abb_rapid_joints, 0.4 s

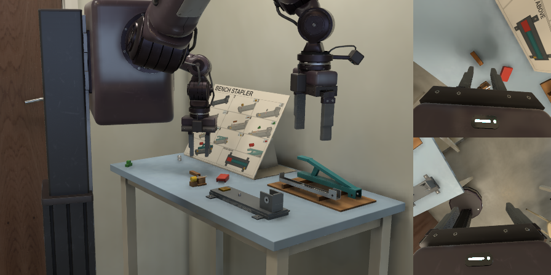R joints -16 128 25 128 -69 31 147, 375 -290 291, 0 0 -100, 0 -100 0, 110. L joints 90 93 -110 117 -72 -9 -2, 321 416 81, 0 0 -100, 91 -42 0, 39. Torso joints 762. Base. Camera -126 -1305 506, 26 94 -21, 96 -26 0
T_ROB_R: MoveAbsJ [-15.5,127.5,24.8,128.0,-69.4,30.7,147.2], vmax, fine, tool0;
T_ROB_R: g_MoveTo 110.0;
T_ROB_L: MoveAbsJ [89.9,93.3,-110.2,117.4,-71.9,-9.2,-2.4], vmax, fine, tool0;
T_ROB_L: g_MoveTo 39.1;
Set_torso [761.7];
Set_base [0.0,0.0,0.0];

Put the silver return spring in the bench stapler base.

T_ROB_R: MoveAbsJ [-15.5,127.6,24.9,128.0,-69.5,30.8,147.2], vmax, fine, tool0;
T_ROB_L: MoveAbsJ [93.9,100.1,-110.7,104.6,-73.8,-5.0,-1.2], vmax, fine, tool0;
Set_base [0.0,0.3,0.0];
